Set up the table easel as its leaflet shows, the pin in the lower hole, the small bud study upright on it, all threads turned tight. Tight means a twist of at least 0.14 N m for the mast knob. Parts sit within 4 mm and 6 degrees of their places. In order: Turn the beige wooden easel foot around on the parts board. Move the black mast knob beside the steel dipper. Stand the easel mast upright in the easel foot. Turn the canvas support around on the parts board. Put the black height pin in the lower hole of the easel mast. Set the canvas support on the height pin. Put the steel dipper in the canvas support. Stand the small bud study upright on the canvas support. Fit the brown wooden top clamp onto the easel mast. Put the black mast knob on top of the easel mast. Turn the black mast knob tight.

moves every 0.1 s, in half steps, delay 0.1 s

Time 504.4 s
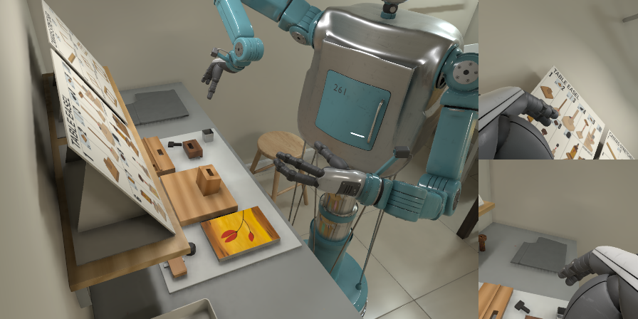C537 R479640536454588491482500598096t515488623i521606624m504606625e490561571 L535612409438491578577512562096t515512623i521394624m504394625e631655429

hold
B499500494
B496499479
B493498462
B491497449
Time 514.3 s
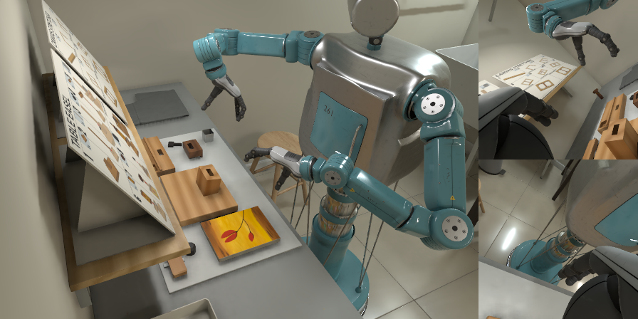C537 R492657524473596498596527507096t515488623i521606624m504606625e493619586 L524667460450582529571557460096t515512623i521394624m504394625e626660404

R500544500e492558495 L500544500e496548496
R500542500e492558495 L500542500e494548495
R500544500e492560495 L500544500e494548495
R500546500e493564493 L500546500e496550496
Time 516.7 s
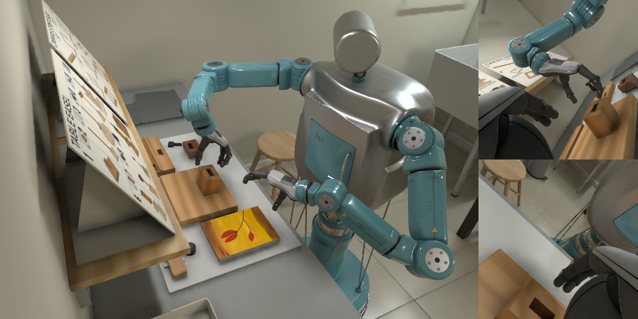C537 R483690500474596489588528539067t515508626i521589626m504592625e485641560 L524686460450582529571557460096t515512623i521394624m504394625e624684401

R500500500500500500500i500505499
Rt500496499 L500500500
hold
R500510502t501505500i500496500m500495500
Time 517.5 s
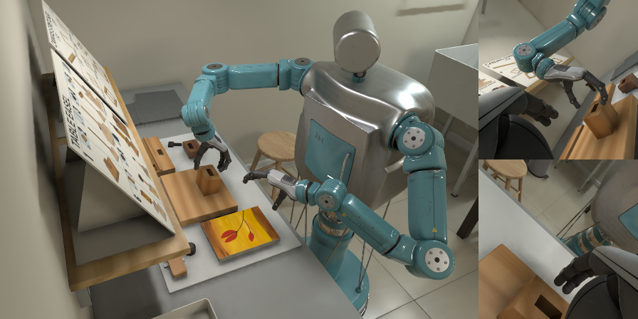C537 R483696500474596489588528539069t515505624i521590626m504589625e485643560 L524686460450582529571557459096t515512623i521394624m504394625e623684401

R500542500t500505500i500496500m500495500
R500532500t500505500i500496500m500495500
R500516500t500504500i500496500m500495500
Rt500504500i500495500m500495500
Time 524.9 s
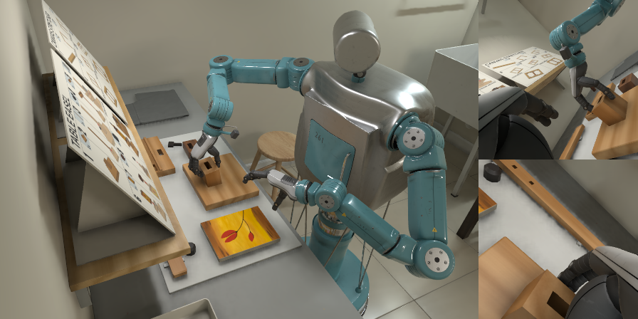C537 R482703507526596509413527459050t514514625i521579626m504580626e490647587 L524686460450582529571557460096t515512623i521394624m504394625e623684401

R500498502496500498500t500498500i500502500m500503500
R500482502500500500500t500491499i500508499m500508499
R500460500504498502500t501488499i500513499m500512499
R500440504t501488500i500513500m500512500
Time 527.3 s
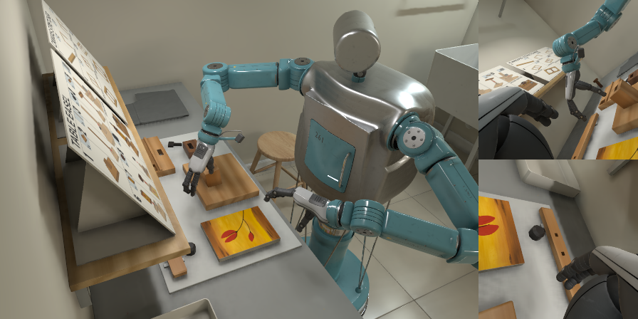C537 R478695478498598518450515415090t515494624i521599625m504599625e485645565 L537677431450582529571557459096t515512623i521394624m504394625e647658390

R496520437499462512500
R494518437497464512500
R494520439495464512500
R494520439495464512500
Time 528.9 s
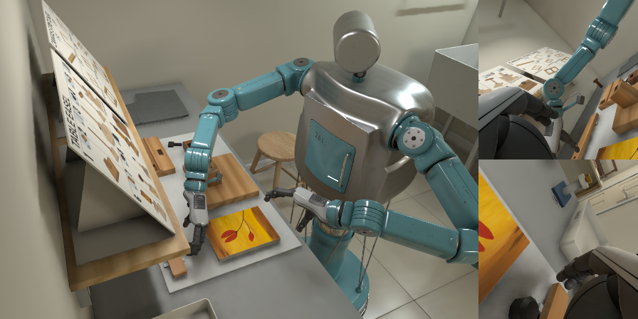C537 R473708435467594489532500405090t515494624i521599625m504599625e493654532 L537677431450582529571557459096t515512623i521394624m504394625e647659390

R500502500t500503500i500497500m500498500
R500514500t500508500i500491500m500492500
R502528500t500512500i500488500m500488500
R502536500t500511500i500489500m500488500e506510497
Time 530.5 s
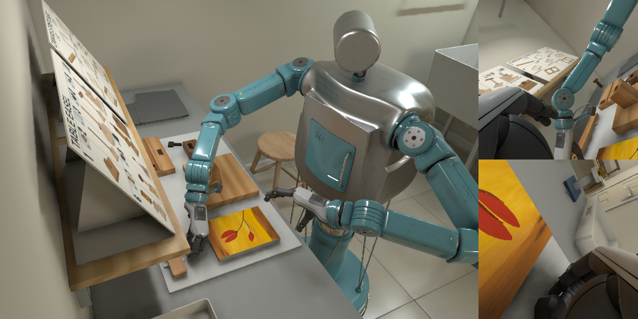C537 R474719435467594489532500405027t515525624i521567625m504567625e495659531 L537677431450582529571557459096t515512623i521394624m504394625e647658390

R500488500t502524493i500482495m500491498
R500474500t502520495i500484496m500492498
R500460500t501515496i499488497m500494498
R500452500t501511497i499491497m500495498
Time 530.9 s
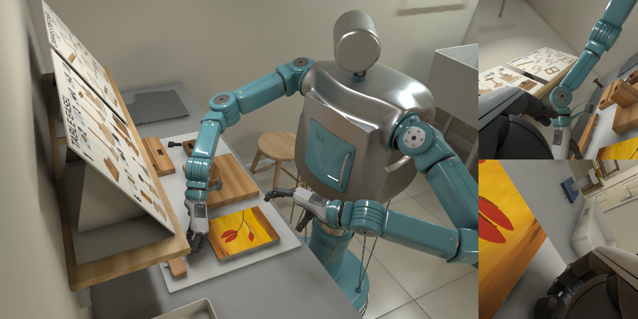C537 R474716435467594489532500405028t515524624i522567626m504567626e494658531 L537677431450582529571557459096t515512623i521394624m504394625e647658390

R500454498t501508498i499493498m500497499
R500462504t501506499i499495499m501498499
R502464522500502500500t501509498i499494498
R504464547500504500500t501514497i499491498m501496499
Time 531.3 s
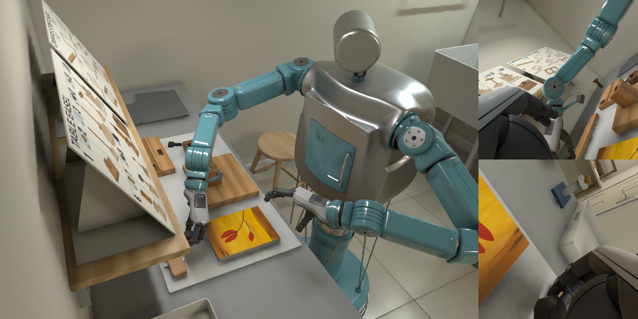C537 R474707436467594489532500405030t515522624i521567626m504567625e492654533 L537677431450582529571557459096t515512623i521394624m504394625e647658391

R508456571500506500500t501516497i499490498e471470576
R510446587500508498500t502518496i499488497m500494498
R511444593502508498500
R511446595502506500500t501515497
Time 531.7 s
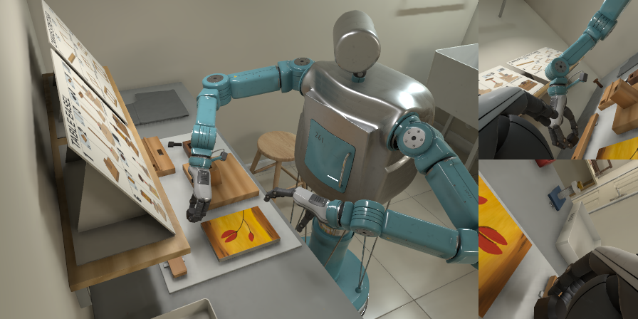C537 R475697452467594490527500404028t516524624i521567626m504567626e487648548 L537677431450582529571557459096t515512623i521394624m504394625e647659390

R511454599500506500500t501513497i500490497m500495498
R513462604500508498500t501512497
R512468606500508498500t501511498i500491498m500496499
R512472608502508498500i499492498
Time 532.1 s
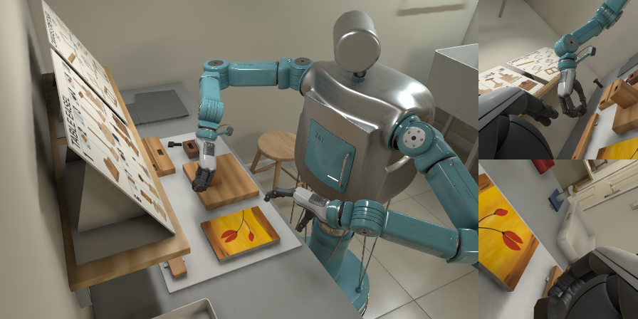C537 R477687473466594492522500403029t516523624i521566625m504566625e485643569 L537677431450582529571557459096t515512623i521394624m504394625e647659390

R512482610502508498500t501513497
R512492610500510500500e539482604
R512502610500510500500t501511498m501497499
R512506610502508498500
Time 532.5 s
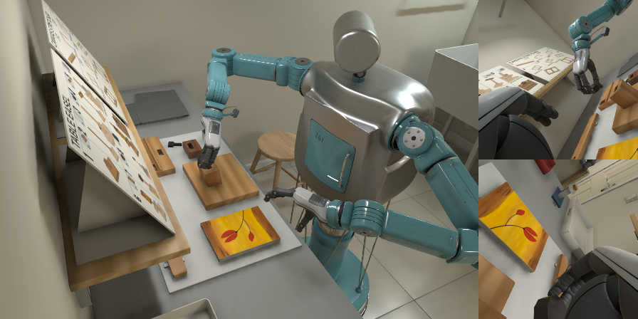C537 R480684496465594494516499401029t516523624i521567626m504567625e491640591 L537677431450582529571557459096t515512623i521394624m504394625e647659390

R512516608502508498500
R512526608502508498500m500497499
R510534605500508500500t501512498
R511538601500508500500
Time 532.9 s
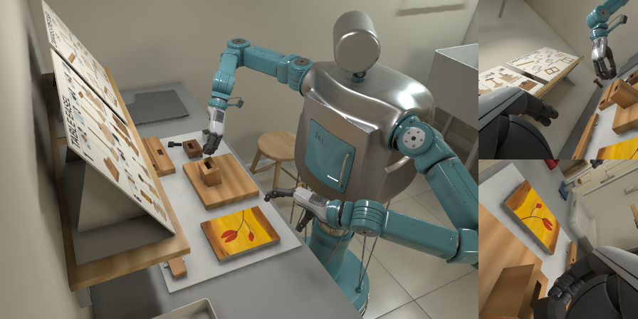C537 R482688519466594497510500400029t516523624i521567626m504567625e505638613 L537677431450582529571557459096t515512623i521394624m504394625e647659390

R511544599502508500500
R511550597502508498500t501511498
R511556593500506498500
R510560591500506500500t501510498i500493498
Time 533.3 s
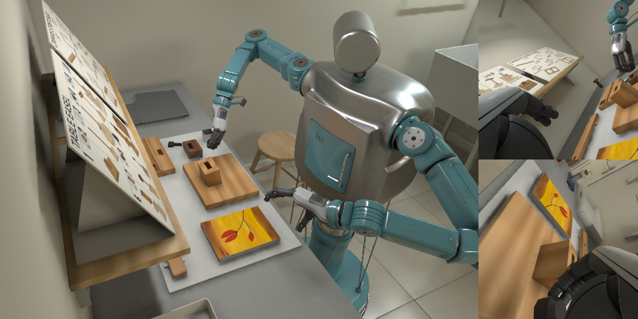C537 R484698540466594499504500400029t516523624i521567626m504567625e524634627 L537677431450582529571557459096t515512623i521394624m504394625e647659390

R510564589502508500500t501509498e556482521
R508566585502508500500e545486516
R508560567t501511498e525492508
R506552549500502500500t501513498i499492498
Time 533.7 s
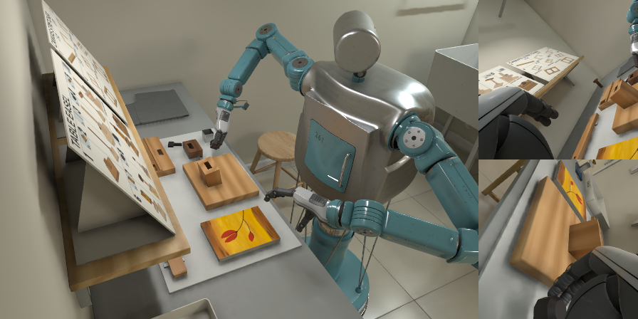C537 R486712559466594500499500400029t516522624i521566625m504567625e536630632 L537677431450582529571557459096t515512623i521394624m504394625e647658390

R502540524t501514497i499491498m500496499
R501530508
R500516500t501512498
Rt501510498i500492498
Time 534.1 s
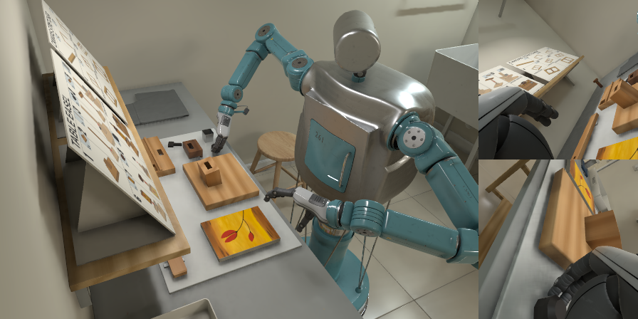C537 R486719563466594500499500400029t516523624i521567626m504567626e536630632 L537677431450582529571557459096t515512623i521394624m504394625e647658390

Rt501509498m500497499
Rt501509498i500494498
Rt500506499i500495499m500498499
R500502502500500498500t500502500i500499500m500499500
R500502500500500496500t500499500i500501500m500501500
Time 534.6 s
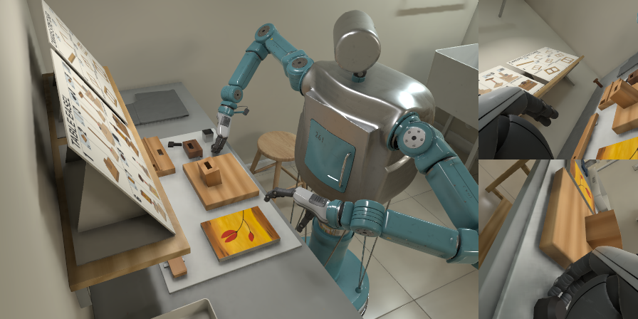C537 R486719563466594500498500400029t516522624i521567625m504566625e536630632 L537677431450582529571557459096t515512623i521394624m504394625e647658390

R500502500501500494500i500502500m500502500
R498498500501500494500t500499500i500502500m500502500
R500482500t500498500i500503500m500503500
R500464500502500502500t500495500i500508500m500507500
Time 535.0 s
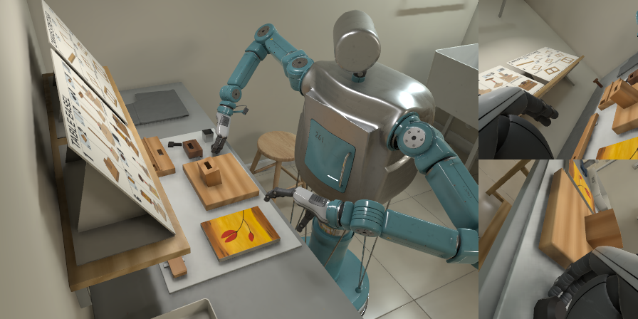C537 R486719563469595500498500400033t515520625i521568625m504568626e535630632 L537677431450582529571557459096t515512623i521394624m504394625e647658390

R500452500502500504500t500490500i500512500m500512500
R500450500500500504500t500486500i500516500m500516500
R500452500t500488500i500514500m501515500
R500458500500500502500t500493500
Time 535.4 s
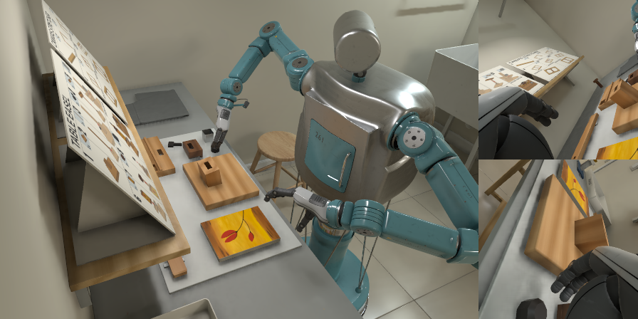C537 R486711563467594501498500400053t515511625i521580626m503580626e540628633 L537677431450582529571557459096t515512623i521394624m504394625e647658390

R502474498
hold
R500500500
hold
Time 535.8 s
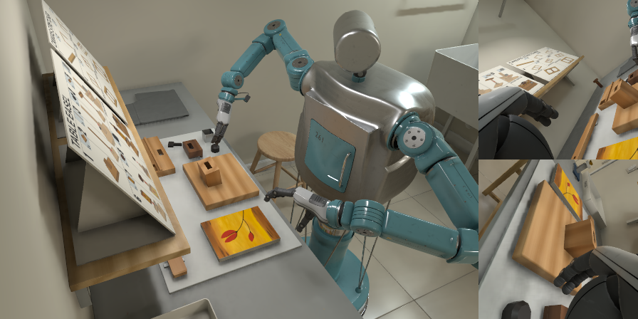C537 R486705563466594501498500400070t515504625i521589626m504589626e544626634 L537677431450582529571557459096t515512623i521394624m504394625e647658390

hold
Rt500499500i500503500m500501500
Rt500494500i501508500m500505500
Rt500488499i502514499m501511500
Rt500486499i502513499m502515500
Rt500489498m502512499
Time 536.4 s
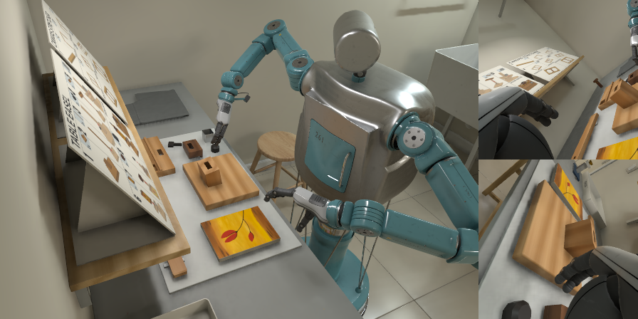C537 R486705563466594501498500400081t515499625i522597626m505594626e544626634 L537677431450582529571557459096t515512623i521394624m504394625e647658390

Rt500494499i501504499
hold
Rm500501500
hold
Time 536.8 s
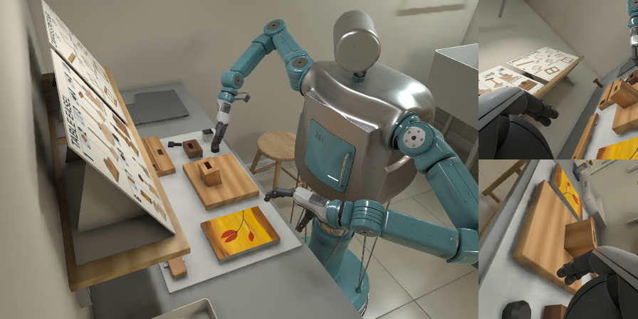C537 R486705563466594501498500400096t515488623i524605624m506606625e544626634 L537677431450582529571557459096t515512623i521394624m504394625e647658390

hold
R480492480499508494500t500503501i500496501m500496500 L488506521
R458484458497516488500t500504501i500494502m500497501e445520487 L476516546
R437480438498522482500t500512503i500491503m500493501e418530476 L462524567
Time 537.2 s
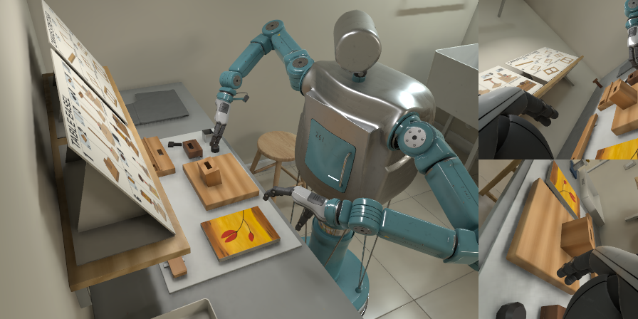C537 R484704561469595501494500400096t515489623i524604625m506604625e542626633 L536677434450582529571557459096t515512623i521394624m504394625e645659390

R426476429496526478500t500503501i500499501m500499500e407536467 L454528580
R427476421494530475500t500499500 L454528586
R431478419494532475500i500503499 L454528582
R435482418492530475500 L462524567
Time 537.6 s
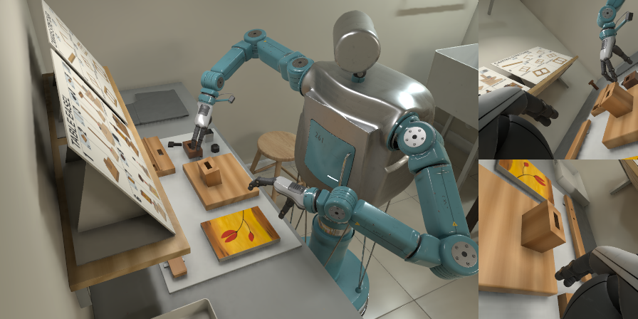C537 R470699545486599503475500403093t515493625i524600626m506602625e523634626 L526683451451582529571557459096t515512623i521394624m504394625e631672393

R437486416490530477500 L473518550
R444492414488530479500 L487508527
R448496413488530479500
R452500413488530479500e442516428 L500500500
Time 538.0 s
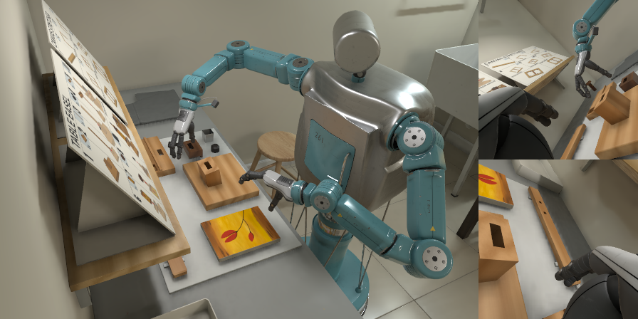C537 R458697527504600497454500411095t515491624i524600626m506603625e505640613 L521686459450582529571557459096t515512623i521394624m504394625e621682400

R456502412486530479500
R462506410484530480500
R466512409484530482500
R470514407481530484500
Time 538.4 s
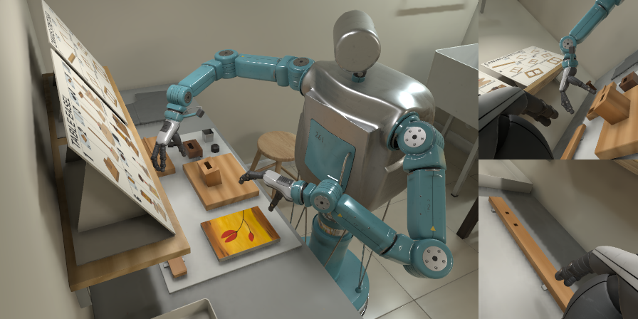C537 R450697507519597485436500423095t515491624i524600626m506603625e494644597 L521686459450582529571557459096t515512623i521394624m504394625e621682400

R475518405481530484500
R481524404479530484500
R485528402479530486500
R489530401479530488500e489526429
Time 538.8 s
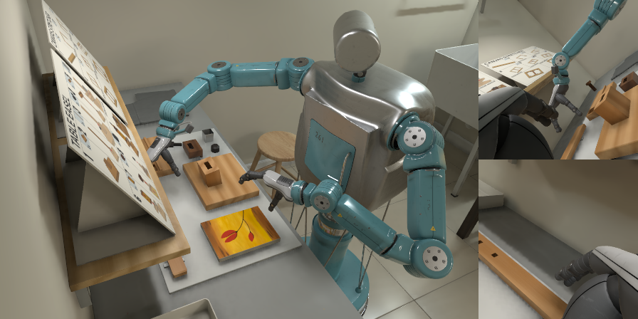C537 R446701486526591467421500439095t515491624i524600626m506603625e489650581 L521686459450582529571557459096t515512623i521394624m504394625e621682400

R493534403479530488500e492526429
R496528417481524492500
R498522440486518495500
R497512470492510497500
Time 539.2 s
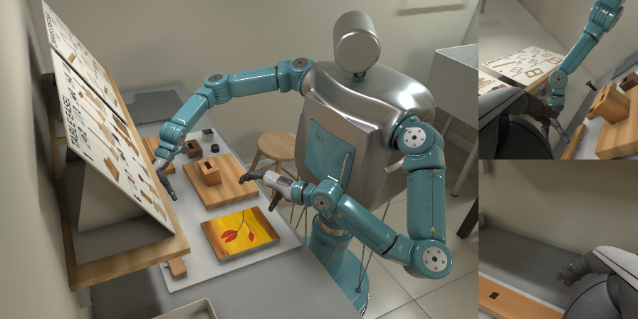C537 R444707466525583451411500455095t515491624i524600626m506603625e487656566 L521686459450582529571557459096t515512623i521394624m504394625e621682400

R499506490
hold
hold
R502514496t500503500i500502499m500497500
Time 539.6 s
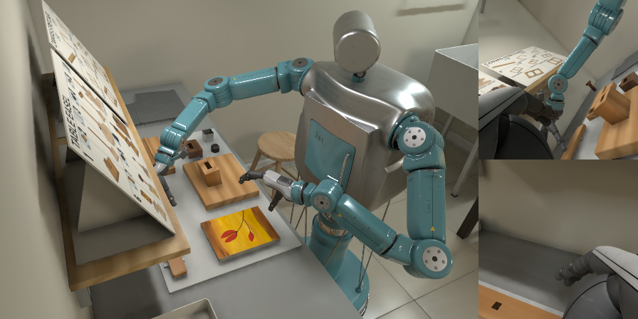C537 R444708463524582448409500458095t515491624i524600626m506603625e488657563 L521686459450582529571557459096t515512623i521394624m504394625e621682400

R505528492t500509500i500496499m500491500
R507536489t500512500i500493499m500488500
R507538487t500511500m500488500
R507536487t500511500i500492499m500488500
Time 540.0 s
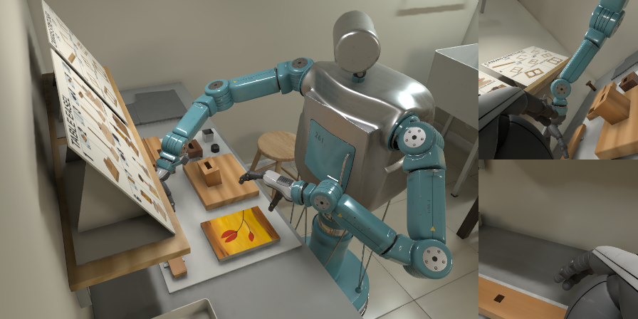C537 R445714461524582448409500458077t515501624i523594626m506593625e488660561 L521686459450582529571557459096t515512623i521394624m504394625e621682400

R505530488t500512500i500489500m500488500
R503518494t500512500i500488500m500488500
Rt500511500i500488500m500488500
Rt500509500i500488500m500488500
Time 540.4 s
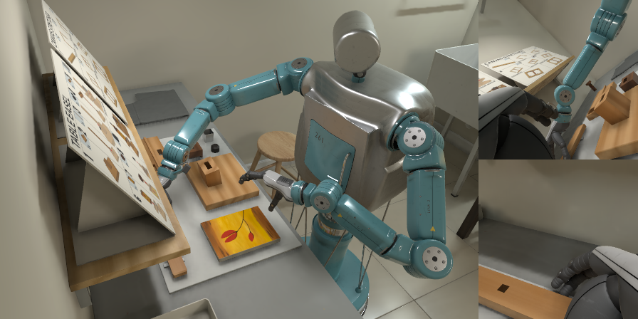C537 R446719460524582448409500458050t515515625i523582625m506578625e490663558 L521686459450582529571557459096t515512623i521394624m504394625e621682400

Rt500509500i500488500m500495500
Rt500502500i500495500m500495500
Rt500497500i500498500m500500499
Rt501514496i500493498m500492497
Rt502531491i499486496m499486495
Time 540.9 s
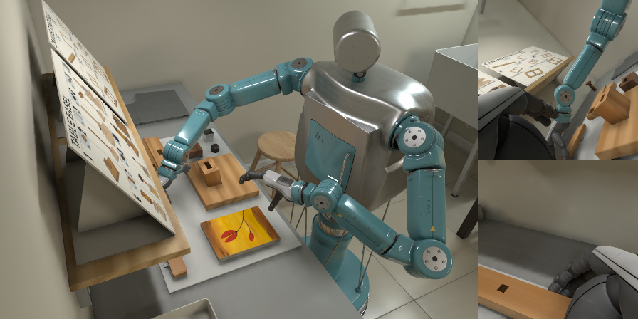C537 R446719460524582448409500458038t515519625i524572626m506571626e490663558 L521686459450582529571557459096t515512623i521394624m504394625e621682400

R500498500t504542484i498481494m499480493
R500478500t504540485m499481493
R500454500t504540484i498480494m499480492
R506424505500498502500t504538485e488460523
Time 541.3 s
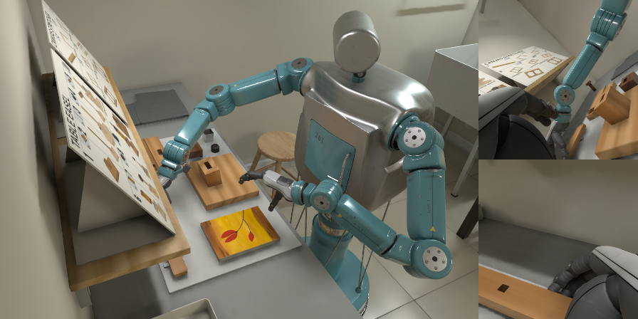C537 R446718460524582448409500458033t515522624i524570625m506570625e489663558 L521686459450582529571557459096t515512623i521394624m504394625e621682400

R515406515504494502500t504535487i498482495m500482493
R533412539510486505500t503532490i498484496m500483495
R551430559515478507500t503528491i498486496m500485495
R562442572519474512500t502525493i498487497m499487496
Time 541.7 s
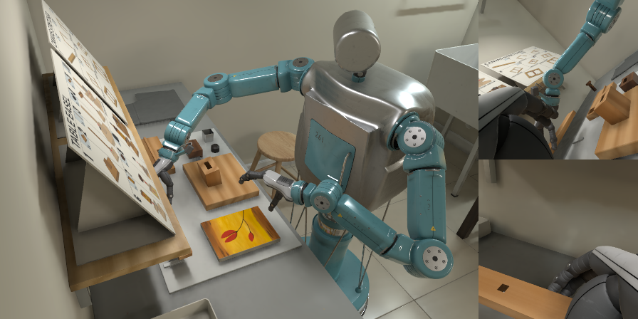C537 R450700463525584452412499453034t515522624i524570625m507571625e487654566 L521686459450582529571557459096t515512623i521394624m504394625e621682400

R566442572521470512500t502522494i499489497m499488496
R566444572521468512500t502520495i499489498
R562444570519468514500t502519496i499490498m500489497e514456566
R560442570517468514500t502520495m500489496
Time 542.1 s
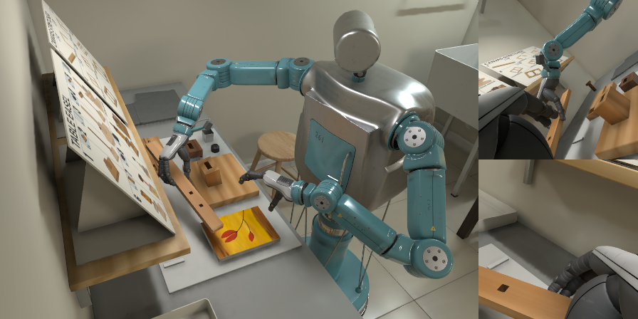C537 R462689479524592469423499436034t515521624i524571625m506571626e488645581 L521686459450582529571557459096t515512623i521394624m504394625e621682400

R558442566515466513500t502523494i499489497m500488496
R553442561513464513500t502524494
R547444557513464513500t502526493i499488497m499487496
R541444552511464513500t503527492i498487497m499487495
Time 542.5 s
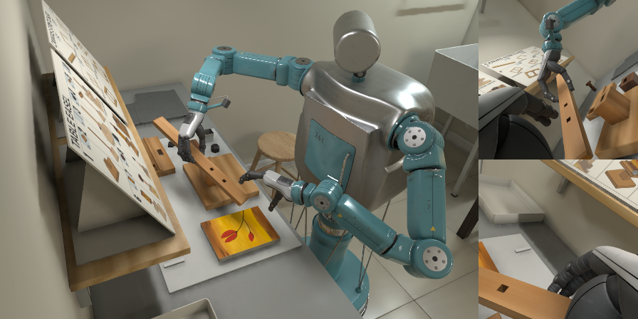C537 R474677494519597485440499420034t515521624i524570625m507570625e492638593 L521686459450582529571557459096t515512623i521394624m504394625e621682400

R538444548509464513500
R532444541509462515500
R527446535507462515500
R520448528505464513500
